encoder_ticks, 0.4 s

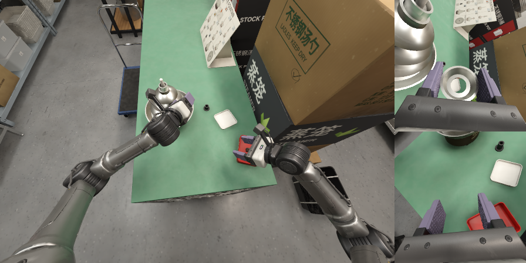R joints 15 45 -28 130 60 -62 -11, 423 -155 177, 39 66 -64, 86 -50 1, 60. L joints 38 26 -50 120 0 -72 -88, 564 77 255, 90 -22 -38, 8 -77 63, 58. Torso joints 469. Base. Camera 221 4 716, 43 3 -90, 6 -100 0
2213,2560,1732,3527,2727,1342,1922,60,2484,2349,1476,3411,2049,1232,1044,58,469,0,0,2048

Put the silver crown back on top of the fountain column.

2214,2560,1732,3528,2727,1341,1923,60,2628,2445,1401,3395,2149,1285,789,48,468,0,0,2048
